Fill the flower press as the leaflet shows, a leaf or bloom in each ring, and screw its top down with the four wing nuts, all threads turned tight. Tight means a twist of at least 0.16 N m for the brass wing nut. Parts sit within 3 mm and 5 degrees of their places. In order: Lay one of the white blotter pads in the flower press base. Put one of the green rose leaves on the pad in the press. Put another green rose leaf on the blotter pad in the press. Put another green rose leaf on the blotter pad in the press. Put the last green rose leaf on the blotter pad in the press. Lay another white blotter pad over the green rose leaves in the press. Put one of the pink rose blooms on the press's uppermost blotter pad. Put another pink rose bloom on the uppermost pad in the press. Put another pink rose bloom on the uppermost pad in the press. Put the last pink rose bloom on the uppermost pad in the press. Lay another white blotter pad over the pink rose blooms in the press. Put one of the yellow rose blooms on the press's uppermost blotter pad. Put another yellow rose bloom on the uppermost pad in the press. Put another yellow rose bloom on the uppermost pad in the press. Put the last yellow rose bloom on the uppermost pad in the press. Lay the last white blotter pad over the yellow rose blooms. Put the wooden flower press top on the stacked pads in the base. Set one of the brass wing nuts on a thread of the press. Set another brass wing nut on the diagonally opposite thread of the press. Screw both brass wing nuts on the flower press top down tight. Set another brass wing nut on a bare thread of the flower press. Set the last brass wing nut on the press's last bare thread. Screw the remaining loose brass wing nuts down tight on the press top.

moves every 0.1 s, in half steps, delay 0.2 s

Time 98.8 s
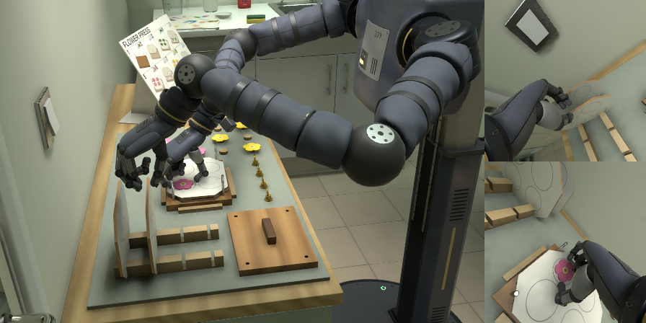C527 R461648512500600500409500457033t515513610i516580610m506544572r490541563l479539558e495590602 L453613454500600500599500515014t515467624i523438626m506438625r490460566l479461559e546585420

R495480514500496500500r500500501
R490472536500490500500m500500501r500500501e500476542
R483472563500484500500l500500501e505470568
R476468587500480500500m500500501r500500501e514470590
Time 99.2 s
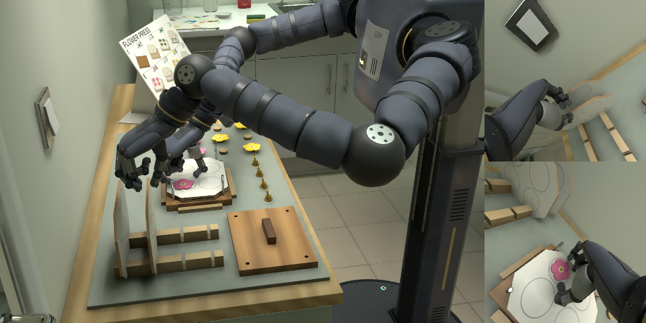C527 R460645516500600500411500454034t515513610i515580610m506544573r490541565l478539559e495588607 L453613454500600500599500515014t515467624i523438626m506438625r490460566l479461559e546585420

R472466601500476500500e522468599
R471470609500474500500e530468599
R469480609500474500500e536474591
R469494609500472498500e539482580
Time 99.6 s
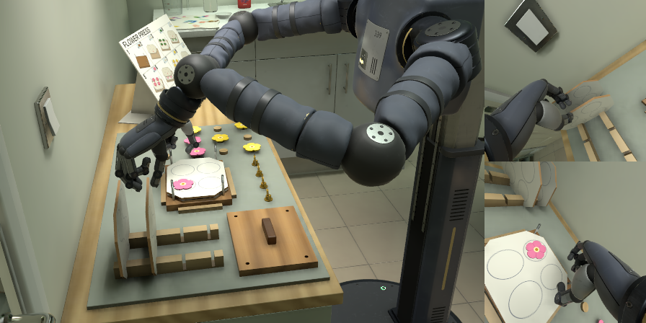C527 R454639534500600500419500441034t515513610i515580610m506544574r490541566l478539559e498582622 L453613454500600500599500515014t515467624i523438626m506438625r490460566l479461559e546585420

R469510611500472498500e541490570
R469524609500474500500
R468534605500474500500
R472538597500476500500
